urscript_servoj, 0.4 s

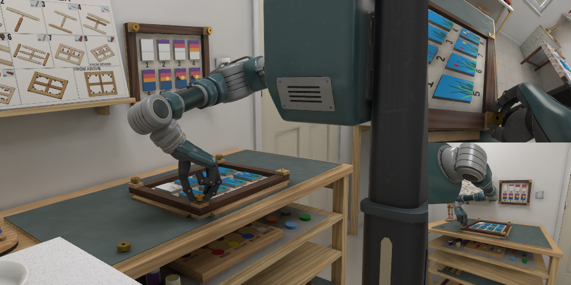R joints 75 -4 -100 94 97 -112 -141, 316 94 66, 0 0 -100, -43 -90 0, 19, tips 15 29 124, 24 63 125, 6 63 126, -10 41 64, -21 39 58. Torso joints 701. Base. Camera -318 698 357, 68 -71 -19, -73 -69 -4
servoj([1.3123, -0.0771, -1.7524, 1.6364, 1.6952, -1.9490, -2.4593])
rq_move(205)
set_thumb([0.015, 0.029, 0.124])
set_index([0.024, 0.063, 0.125])
set_middle([0.006, 0.063, 0.126])
set_ring([-0.010, 0.041, 0.064])
set_little([-0.021, 0.039, 0.058])
set_torso([0.701])
set_base([0.000, 0.000, 0.0000])

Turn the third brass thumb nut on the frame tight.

servoj([1.3458, 0.0535, -1.7383, 1.6188, 1.9153, -1.6723, -1.9932])
rq_move(246)
set_thumb([0.016, 0.042, 0.121])
set_index([0.022, 0.057, 0.123])
set_middle([0.006, 0.055, 0.122])
set_ring([-0.010, 0.041, 0.059])
set_little([-0.021, 0.039, 0.054])
set_torso([0.699])
set_base([0.000, 0.000, 0.0001])
